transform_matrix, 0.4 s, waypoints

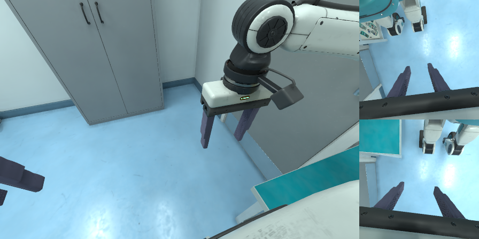R 329 -212 169, -1 0 -100, 10 99 0, 86. L 319 197 231, 5 -14 -99, 0 99 -14, 50. Base. Head -20 46. Camera 149 -28 485, 65 -24 -72, -34 -94 0
right matrix: -0.995 0.102 -0.011 0.329 0.102 0.995 0.000 -0.212 0.010 -0.001 -1.000 0.169; gripper: 0.086
left matrix: -0.999 -0.001 0.050 0.319 -0.008 0.990 -0.140 0.197 -0.050 -0.140 -0.989 0.231; gripper: 0.050
base: 0.000 0.000 0.000
head: -0.349 0.805

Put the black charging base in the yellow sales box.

right matrix: -0.995 0.101 -0.006 0.326 0.101 0.995 0.000 -0.212 0.006 -0.001 -1.000 0.170
left matrix: -0.999 0.000 0.055 0.316 -0.008 0.990 -0.140 0.197 -0.054 -0.140 -0.989 0.232
base: -0.093 0.000 0.001
head: -0.349 0.804
